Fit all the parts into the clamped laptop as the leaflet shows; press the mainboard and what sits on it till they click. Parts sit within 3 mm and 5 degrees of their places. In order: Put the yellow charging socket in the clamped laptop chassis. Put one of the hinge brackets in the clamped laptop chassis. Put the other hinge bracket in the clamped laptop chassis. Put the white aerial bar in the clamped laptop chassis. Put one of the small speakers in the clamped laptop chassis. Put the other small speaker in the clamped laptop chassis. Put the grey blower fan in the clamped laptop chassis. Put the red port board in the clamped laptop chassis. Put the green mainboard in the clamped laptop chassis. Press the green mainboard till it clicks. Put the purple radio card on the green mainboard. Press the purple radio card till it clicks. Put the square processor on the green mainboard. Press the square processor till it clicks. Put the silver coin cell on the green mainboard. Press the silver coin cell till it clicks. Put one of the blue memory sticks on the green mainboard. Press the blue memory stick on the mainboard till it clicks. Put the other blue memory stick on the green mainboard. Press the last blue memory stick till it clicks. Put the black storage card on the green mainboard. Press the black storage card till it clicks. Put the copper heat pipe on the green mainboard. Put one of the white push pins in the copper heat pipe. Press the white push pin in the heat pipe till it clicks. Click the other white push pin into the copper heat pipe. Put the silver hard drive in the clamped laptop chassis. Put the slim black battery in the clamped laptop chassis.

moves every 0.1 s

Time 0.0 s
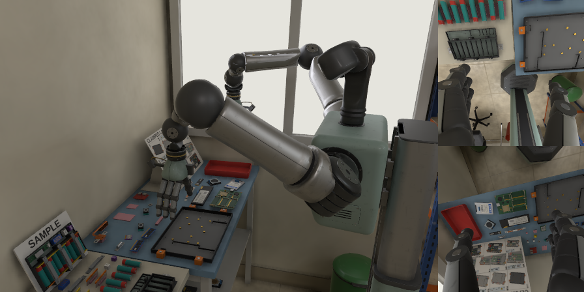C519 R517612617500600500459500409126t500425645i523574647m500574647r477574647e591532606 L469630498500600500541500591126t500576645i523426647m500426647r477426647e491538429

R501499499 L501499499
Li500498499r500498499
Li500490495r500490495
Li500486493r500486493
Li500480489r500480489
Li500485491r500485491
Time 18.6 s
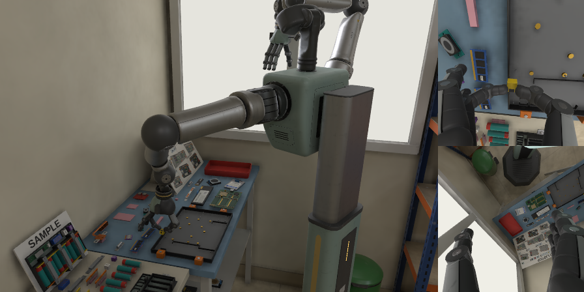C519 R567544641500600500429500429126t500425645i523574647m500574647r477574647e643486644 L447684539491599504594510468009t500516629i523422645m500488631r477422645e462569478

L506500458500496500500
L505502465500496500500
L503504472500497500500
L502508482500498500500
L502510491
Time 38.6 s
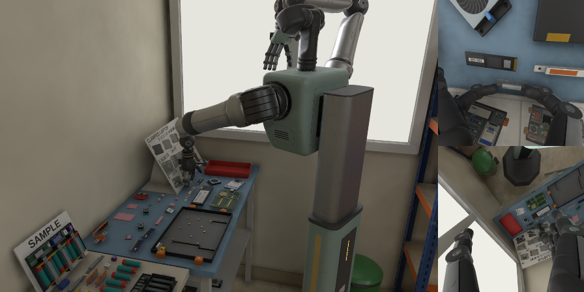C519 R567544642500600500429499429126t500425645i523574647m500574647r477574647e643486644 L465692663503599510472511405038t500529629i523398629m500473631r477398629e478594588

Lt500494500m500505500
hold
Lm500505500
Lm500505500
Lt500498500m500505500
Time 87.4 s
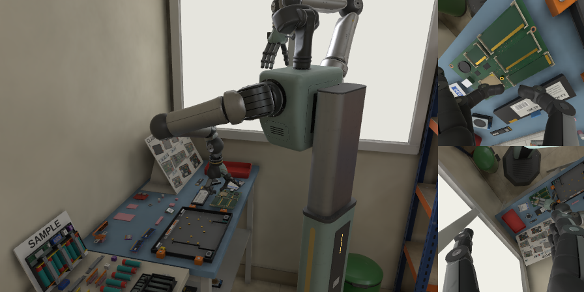C519 R566544653500600500429499430126t500425645i523574647m500574647r477574647e641486655 L500685623506600506412508454020t500521629i523397629m500483631r477397629e452590565

L492500534499540502500t500498500i500500499m500502500r500500499
L492500535499540502500t500499500i500499499m500501500r500499499
L493500534499540501500t500496499i500501501m500505498r500501501
L493500534499540500500t500497500i500499500m500501500r500499500
L492500534499540500500t500498499i500500501m500501499r500500501
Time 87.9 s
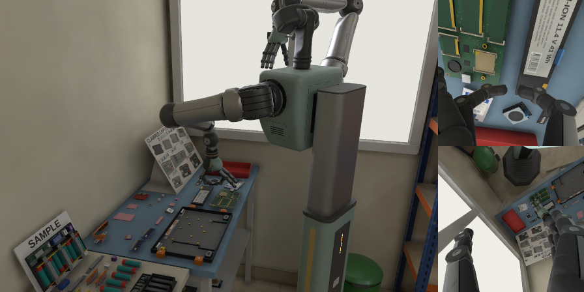C519 R566544653500600500429499430126t500425645i523574647m500574647r477574647e641486655 L495685642506600499404506526014t500519629i523398629m500487630r477398629e458584584

L492500534498540499500t500496498i500504503m500504498r500504503
L492499534498540499500t500498500i500501501m500498501r500501500
L493500532499538498500t500499501i500498498r500498498e528487535
L494501528499534498500i500496496r500498498
L495502522500524499500i500497497r500498498
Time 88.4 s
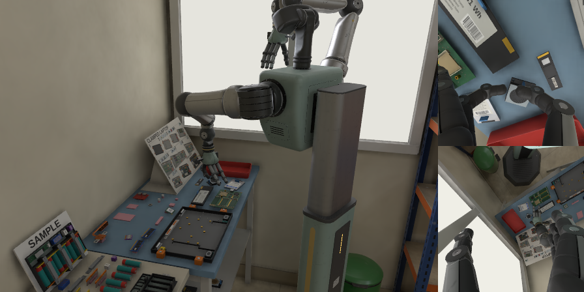C519 R566544653500600500429499430126t500425645i523574647m500574647r477574647e642486655 L490686659505599492444510582013t500517629i523400631m500485630r477401633e472578603

L497504514500513499500i500497497r500497498
L498503505500506500500i500497498r500495495
Lr500496496
Lr500497497
L500499499
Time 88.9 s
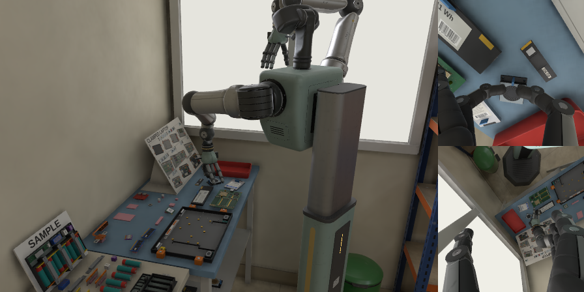C519 R566544653500600500429499430126t500425645i523574647m500574647r477574647e642486655 L490687663505599491455511589014t500517629i523398630m500485631r477399630e477578607

Li500499499
hold
hold
hold
L500499497
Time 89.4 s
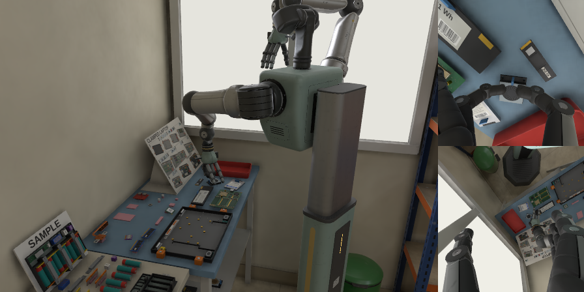C519 R566544653500600500429499430126t500425645i523574647m500574647r477574647e642486655 L490687664505599491455510589014t500517629i523398629m500485631r477398629e477578607

hold
hold
hold
L499507499
L499514500501500500500
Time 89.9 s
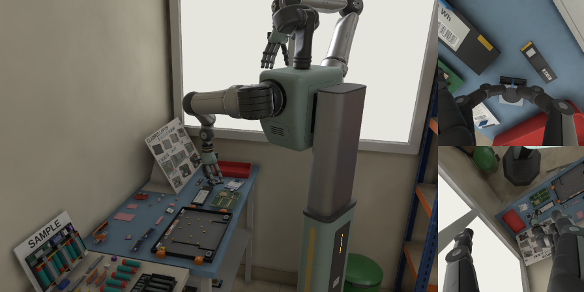C519 R566544653500600500429499430126t500425645i523574647m500574647r477574647e642486655 L489689663505599491455510589014t500517629i523397629m500485631r477398629e477579607

L500513500
L500507499
hold
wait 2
L500502498t500498501m500502500
Lt500496500m500505500
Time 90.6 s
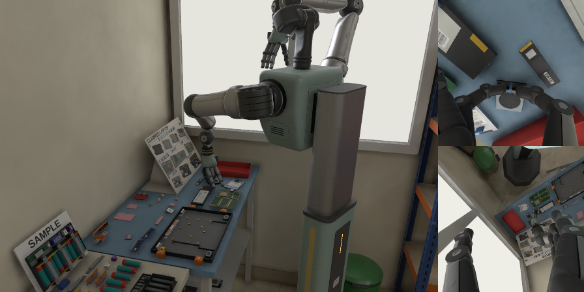C519 R566544653500600500429499430126t500425645i523574647m500574647r477574647e642486655 L489692664505600492455509589012t500516628i523398629m500485631r477398629e478581607

Lt500496501
Lt500497501m500505500
Lt500497501m500500499
Lm500499500
L501499498t500497501
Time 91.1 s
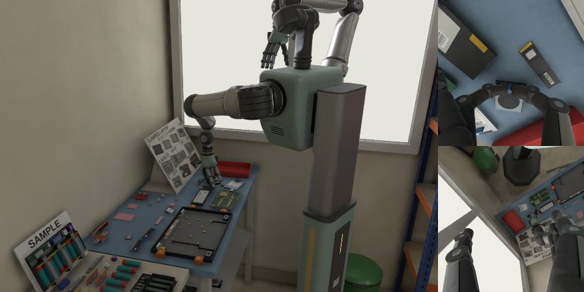C519 R566544653500600500429499430126t500425645i523574647m500574647r477574647e642486655 L489692664505600492455509589004t500510628i523398629m500488631r477398629e478582607

L501496498t500497501
L500491499t500497501
L500487499t500500499m500503498
L500482498t500496497i500504504m500510495r500503503
L500481498t500493494i500506505m500515491r500506505
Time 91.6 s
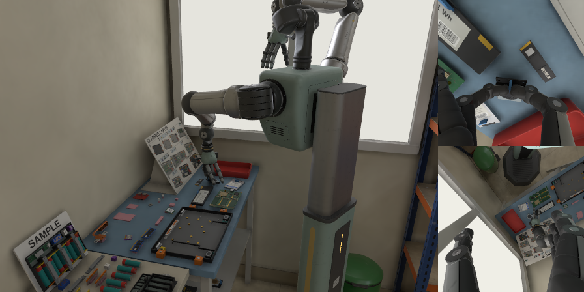C519 R566544653500600500429499430126t500425645i523574647m500574647r477574647e642486655 L489686664504600492455510589000t500508628i523399631m500491630r477399630e476578606

L500487499t500492494i500506505m500514491r500506505
L500495499t500492495i500506505m500513493r500506505
Li500506505r500506505
Li500507505r500507505
L500498497500499500500r500507505
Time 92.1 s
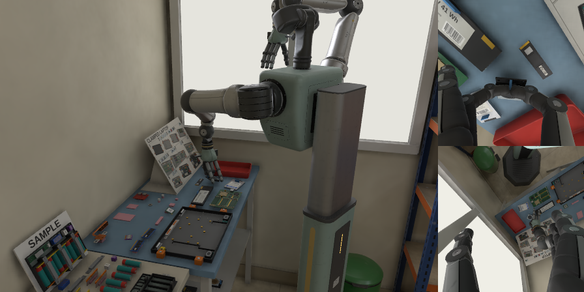C519 R566544653500600500429499430126t500425645i523574647m500574647r477574647e642486655 L489684664505600491455510589000t500508628i523409639m500491630r477409638e475576606

L500494492500495501500
L498489484501490502500i500504502m500513492r500505503
L497491473502479504500i500505503r500503502
L496496465502469506500
L496499461503464507500i500505503r500502501
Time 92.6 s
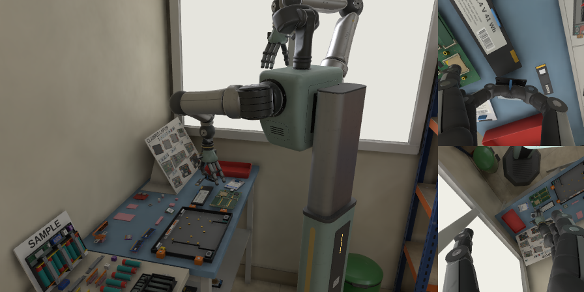C519 R566544653500600500429499430126t500425645i523574647m500574647r477574647e642486655 L488681651500600495425503566000t500508628i523415642m500491630r477414642e465576596

L496499460503463507500r500501500
L496499460504463506500e479502470
L497499461505463505500i500501500r500502501e482494474
L496499461505463505500r500504502e484497474
L496499461505463505500e486501474
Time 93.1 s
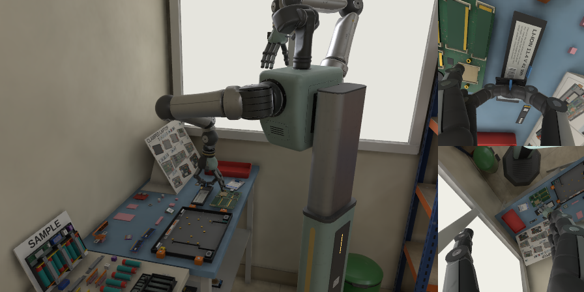C519 R566544653500600500429499430126t500425645i523574647m500574647r477574647e642486655 L486681630490600500400490503000t500508628i523419644m500491630r477418643e454577579

L496500460506463504500t500491494i500502501e488497476
L497500461507463504500i500503501r500502501e488496476
L497499461508463504500e489502473
L497499461509463503500e490505470
L496499461509463503500
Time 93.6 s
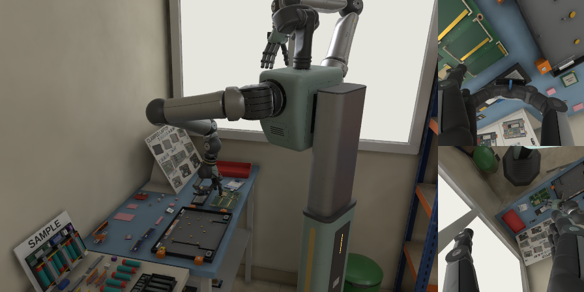C519 R566544653500600500429499430126t500425645i523574647m500574647r477574647e641486655 L484681609482598506423489437000t500508628i523422645m500491630r477420644e448577565

L496500460510463502500
L497500461510464502500
L497499460510465502500
L496499457508474501500
L495499452506484501500e496498448
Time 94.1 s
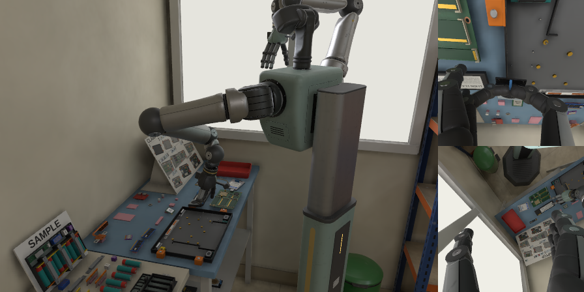C519 R566544653500600499429499430126t500425645i523574647m500574647r477574647e641486655 L482681587474596509470501405000t500508628i523422645m500491630r477420644e446581545

L495499448503492500500e501498432
L495499451
L497500468
L501500491500500501500
L504500518
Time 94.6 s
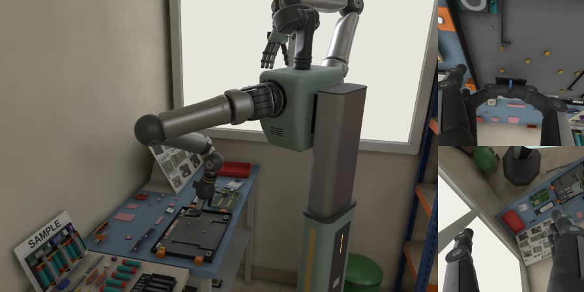C519 R566544652500600500429500430126t500425645i523574647m500574647r477574647e641486655 L480681571474596510474503403000t500508628i523422645m500491630r477420644e448579519

L505501535
L505508533
L505514521
L503516508
L502514501
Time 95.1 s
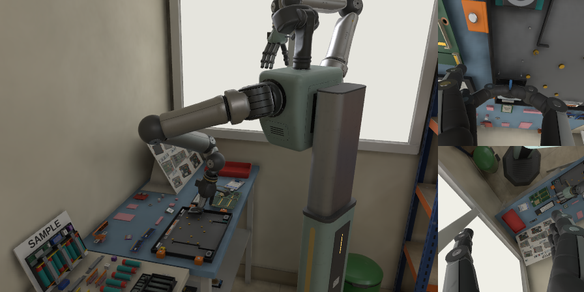C519 R566544653500600500429499430126t500425645i523574647m500574647r477574647e641486655 L482687584473596509474502403000t500508628i523421645m500491630r477420644e447585537

L501508499
hold
hold
hold
L502502499500499507500e502508527
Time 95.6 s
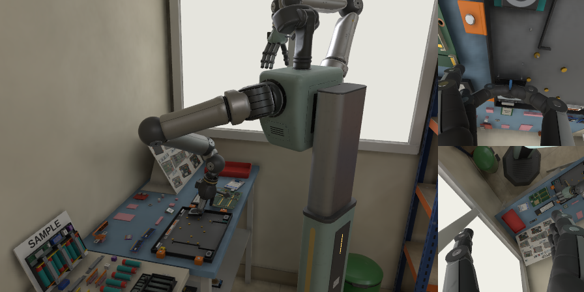C519 R565544653500600500429499430126t500425645i523574647m500574647r477574647e641486655 L482688584473596511475503403000t500508628i523419643m500491630r477420644e447586535

L503502500501499512500e506513552
L503503502501500509500e507508547
L500505502499500505500
L499507500
L498508499
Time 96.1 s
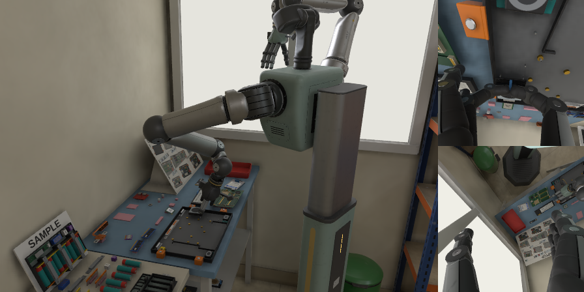C519 R566544653500600500429499430126t500425645i523574647m500574647r477574647e641486656 L483688584463592515475505403000t500508628i523419643m500491630r477420644e448588548

L498508499
hold
hold
hold
Lt500492494i500494497m500514491r500494496
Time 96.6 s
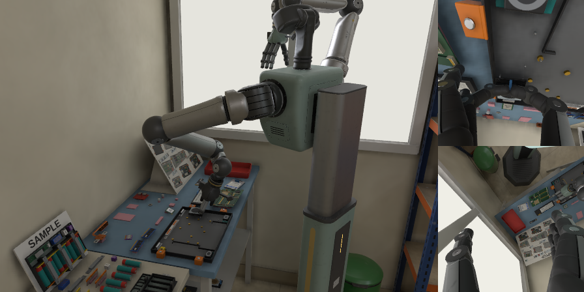C519 R566544653500600500429500430126t500425645i523574647m500574647r477574647e641486656 L483688584464592515475506403000t500508628i523419643m500491630r477420644e448588546

Li500490494r500490494
Lr500490494
Li500490494r500490494
L500506502i500490494r500491493
Lr500491493
